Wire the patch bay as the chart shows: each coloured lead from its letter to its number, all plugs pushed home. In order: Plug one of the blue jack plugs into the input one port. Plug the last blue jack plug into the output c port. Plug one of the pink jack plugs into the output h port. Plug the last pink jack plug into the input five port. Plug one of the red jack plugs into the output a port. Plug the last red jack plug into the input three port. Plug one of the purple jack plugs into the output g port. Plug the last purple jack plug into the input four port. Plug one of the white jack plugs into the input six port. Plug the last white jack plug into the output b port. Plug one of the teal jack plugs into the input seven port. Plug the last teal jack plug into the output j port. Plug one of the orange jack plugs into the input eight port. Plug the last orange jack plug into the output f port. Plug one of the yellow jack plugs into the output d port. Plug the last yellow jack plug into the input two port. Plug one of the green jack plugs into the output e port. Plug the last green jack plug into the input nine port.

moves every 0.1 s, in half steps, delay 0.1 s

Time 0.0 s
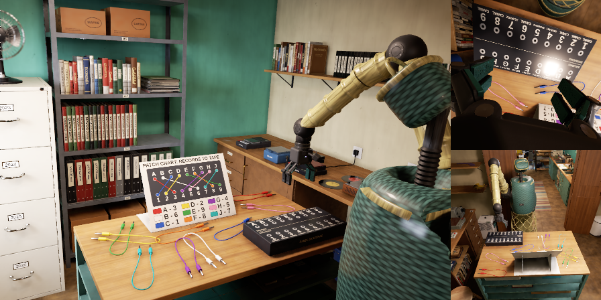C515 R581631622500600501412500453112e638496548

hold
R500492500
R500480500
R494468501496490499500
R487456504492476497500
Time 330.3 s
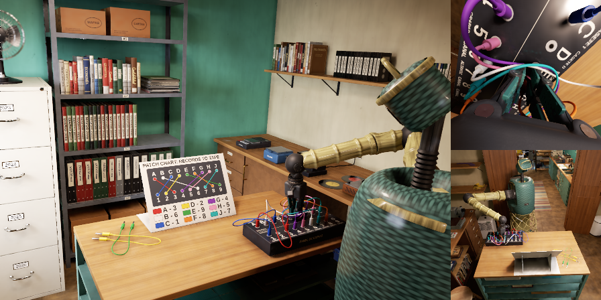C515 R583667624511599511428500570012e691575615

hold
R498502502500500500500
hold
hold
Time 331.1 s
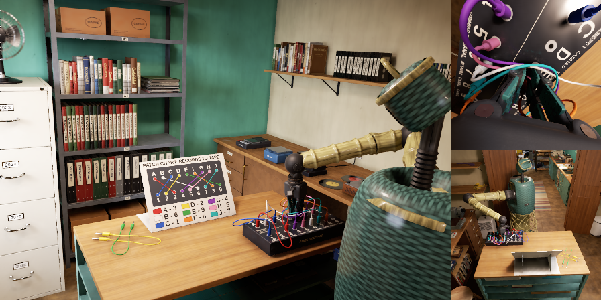C515 R583667624511599511428501570012e691575615

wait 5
R500500498500500500511
hold
hold
R498498500
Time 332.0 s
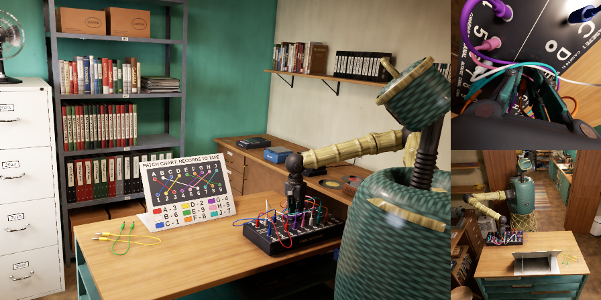C515 R583667624511599511428501570023e692575615

hold
R496500497500500502500
R494496497497498504500
R490474496
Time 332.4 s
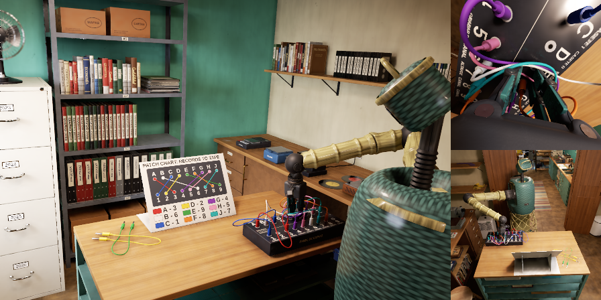C515 R582666624510599510428500570023e692575615

R486448496
R481424505500500502500
R477412521498500502500e495476495
R473414542495500503500e490476496
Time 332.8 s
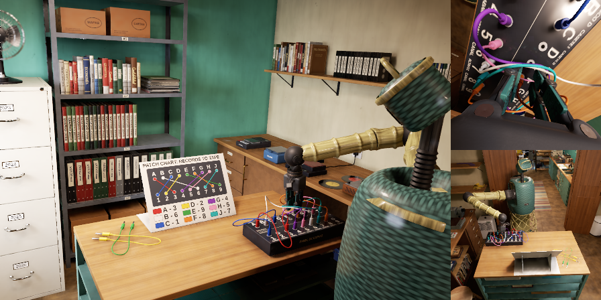C515 R579654625508599509428500569023e691570613

R472424564495500505507e482480499
R470434578495500505500e477482503
R469444582495500507500
R467452582495500507500
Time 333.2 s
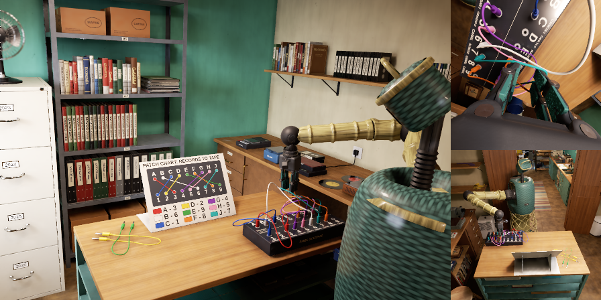C515 R574638640505600505428501569028e687566614

R468462576495502507500
R468468564497502508500
R482482548e477500506
R493488531499500504500
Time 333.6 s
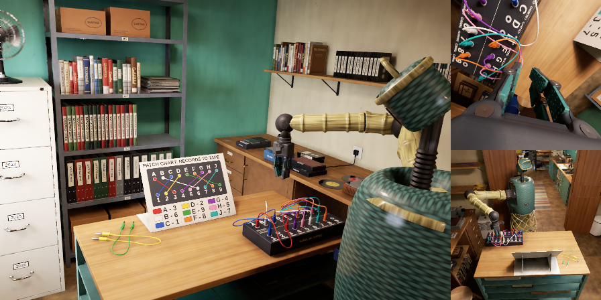C515 R567631655502600500427501569028e679564615

R497496520
R496498510
R496498499
R498498498
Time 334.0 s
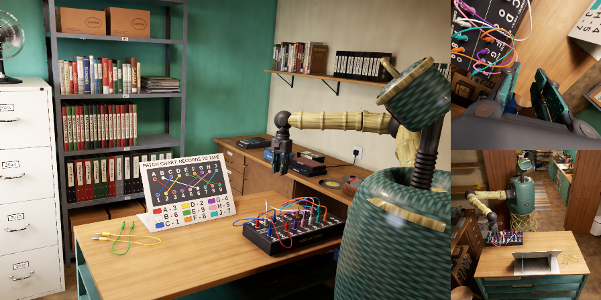C515 R567630659500600500428500569030e679564615

hold
hold
hold
R500492498
R500480498e500484500
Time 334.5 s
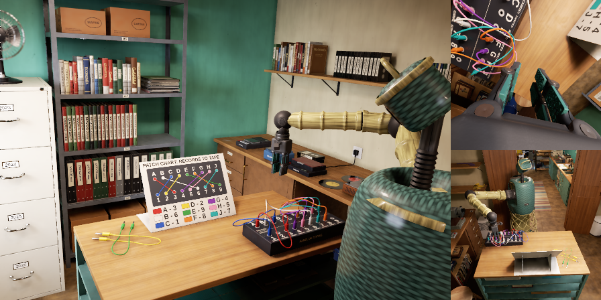C515 R567630659500600500428500569030e679564615

R498468498e500468500
R498458498e500460500
R498450498e500458500
R500448498e500454500
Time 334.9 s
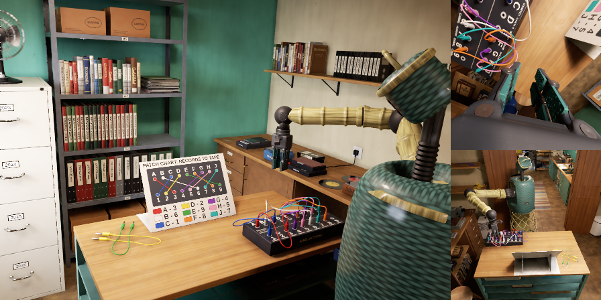C515 R567622659500600500428500569030e679556615

R500452498e500454500
R500458498e500456500
R498456498e498456500
R498456500e498458500
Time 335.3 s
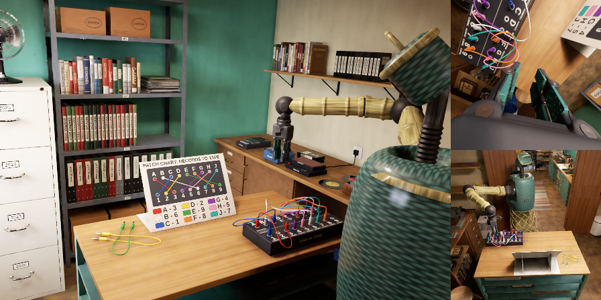C515 R567612659500600500428500569030e679546615

R500460500e500462500
R500464498e500462500
R498462498e500462500
R498462498e500462500
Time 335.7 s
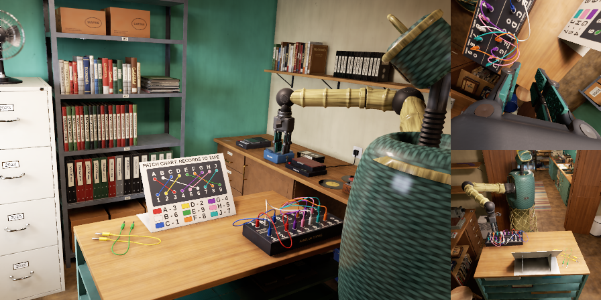C515 R567603659500600500428500569030e679537615

R500462498e500462500
R500460498e500462500
R498464498e500464502
R498476498e500470502
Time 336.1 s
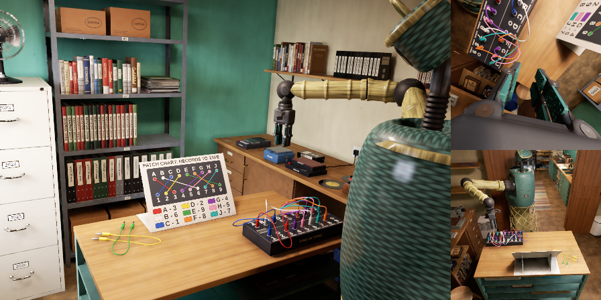C515 R567594659500600500428500569030e679529615

R500488500e500482502
hold
hold
R498498498
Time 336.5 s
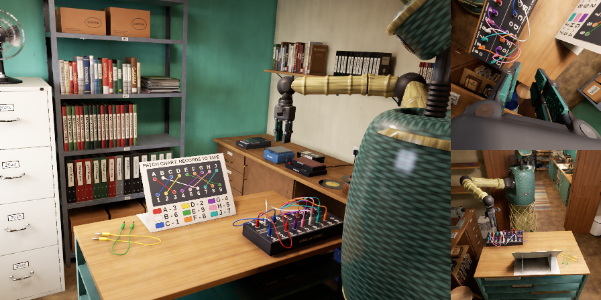C515 R567593659500600500428500569030e679527615

hold
hold
B500500509
B500500525
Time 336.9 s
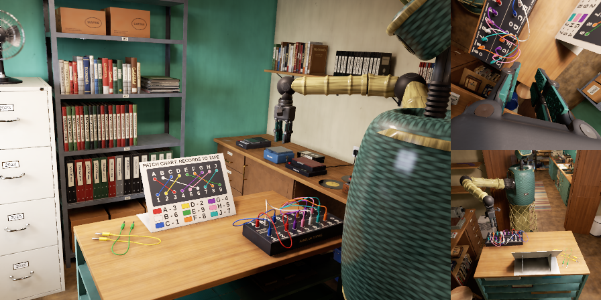C515 R566592659500600500427500569030e677527616

R494500497 B500500541
R490500496 B500500549
R491498495 B500500547
B500500536
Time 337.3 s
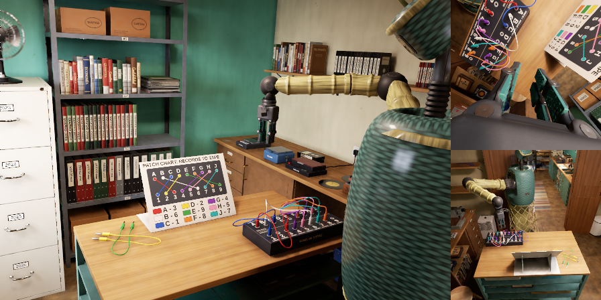C515 R539593650500600500419500559030e653526621

B500500518
R508498501
R511502508
hold
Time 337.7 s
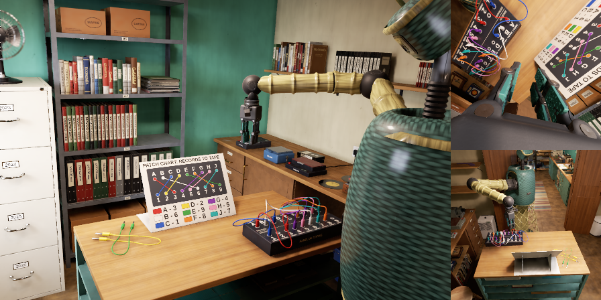C515 R530592645500600500417500555030e647526622

R497498495
hold
hold
hold
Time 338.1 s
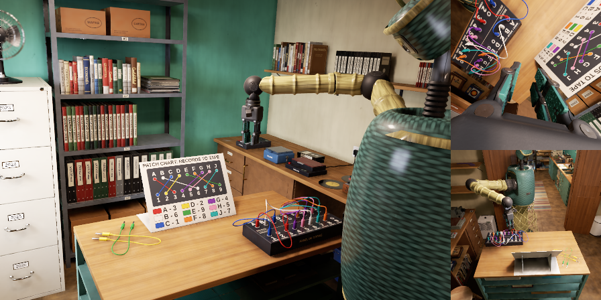C515 R530593646500600500417500555030e647526622

hold
hold
R502490502
R493476495
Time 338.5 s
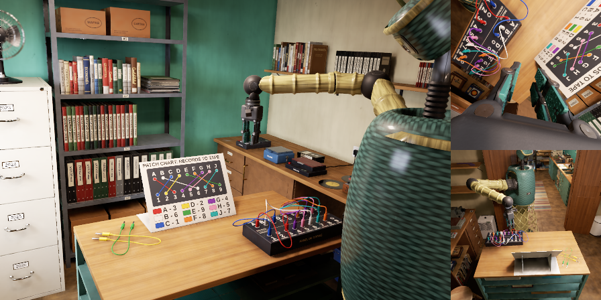C515 R530592646500600500417500555030e648526622

R472462485498504502500
R449456478495510503500
R422466470493516505500e442480495
R401482462489520508500e426486494
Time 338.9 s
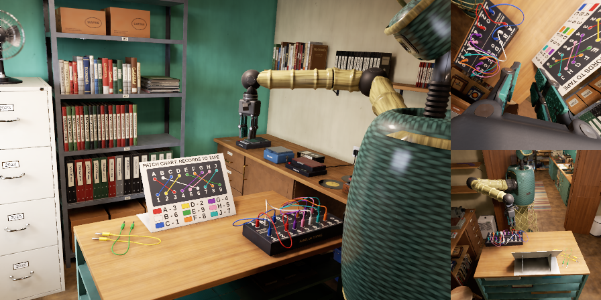C515 R522584643498600497420500560030e639521621

R392492463488524510500e422490494
R392496465488524512500e422494492
R391498461488524514500e425496490
R389498458490526515500e427498489
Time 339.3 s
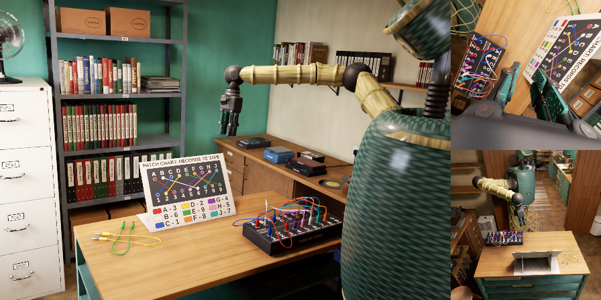C515 R498583634489599489431501573030e621519619

R387494458492526515500e429500489
R389496458492524515500e431502487
R391498461491524517500e432502483
R391498461491526517500e434504482
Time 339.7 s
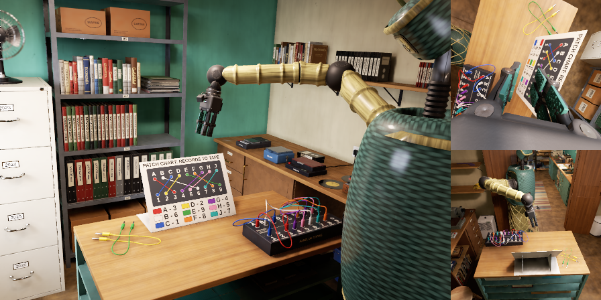C515 R474582625477596485446501584030e604519615

R389498460493526517500e434504480
R389498458493524519500e435502478
R391500459495524519500e435504476
R391500461495526517500e436504472
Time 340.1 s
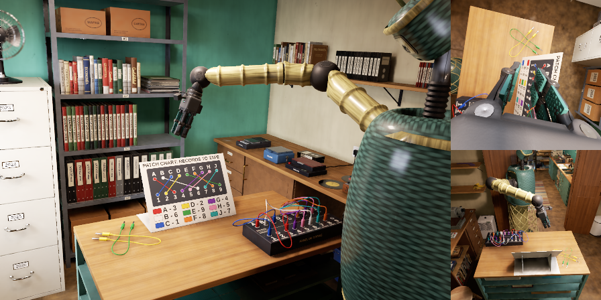C515 R450582616463592484462501593030e588520609

R391506459497526518500e430504469
R389512458497524518500e429508465
R391520459497522518500e427512462
R395530461500522516500e425516460
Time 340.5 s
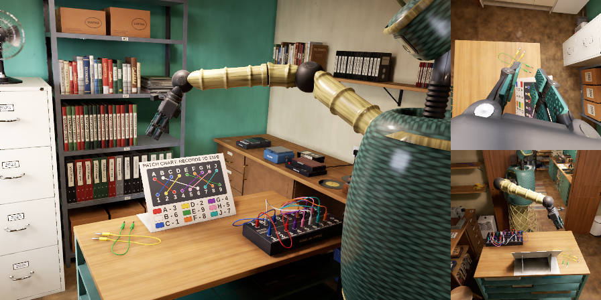C515 R425583607450586489480501598030e572522601

R400544464501520516500e423504447
R408560465500518514500e418492430
R418572469500516512500e417492422
R429582475502512510500e419502423
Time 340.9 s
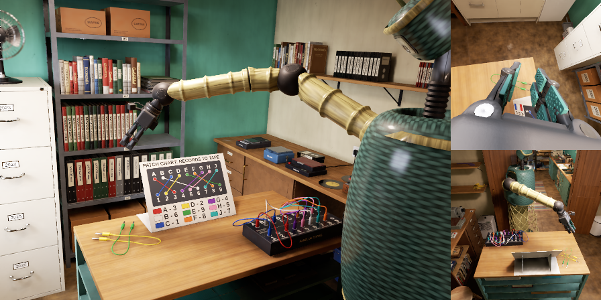C515 R404595598441581495493501600030e553523587

R446596481503510509500e424516431
R457604487501508506500e433528437
R467610491501506504500e438540444
R475612494e443550451
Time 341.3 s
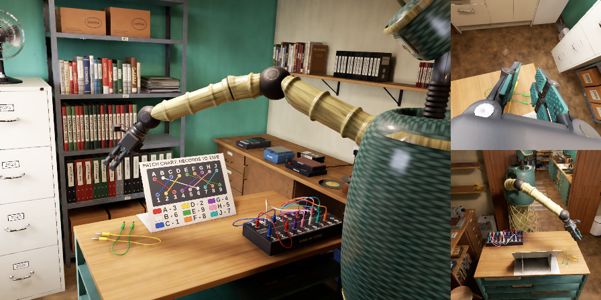C515 R392616593437578499499501600030e538530573

R483614495504502503500e455560467
R486616496
R490618498502502502500
R494618501
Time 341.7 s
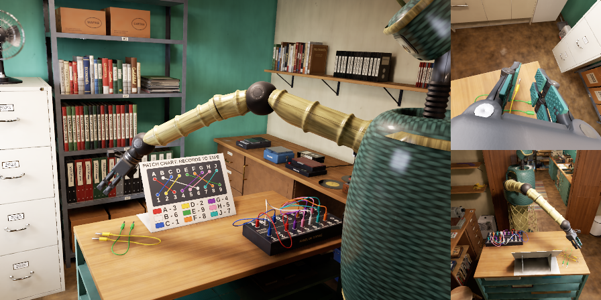C515 R388642591436577500501501600030e530546568

R496610499
R498598500
R500578500
R502560500
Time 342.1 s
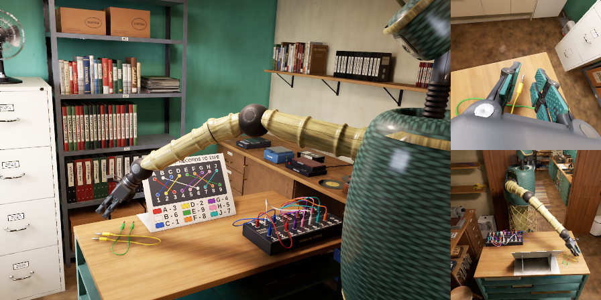C515 R387664591436577500501501600030e526563566

R502540500
R502524500
R500510500
hold
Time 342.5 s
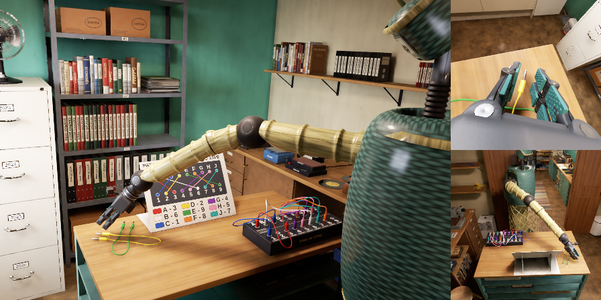C515 R387672591436577501501500600030e526568566

hold
hold
R500502500500502500500
R500506502500504500500
R498510502500506500500
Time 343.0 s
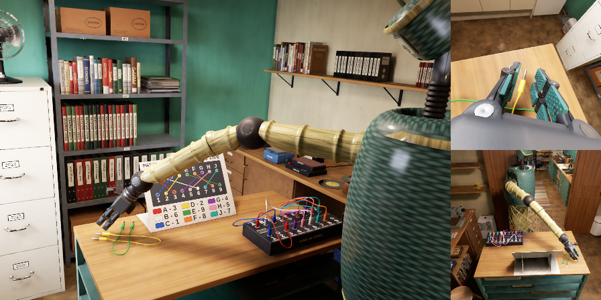C515 R387673591436577501502500600030e525569565

R498510500
R500510498502502500500
R502510500
R500512500
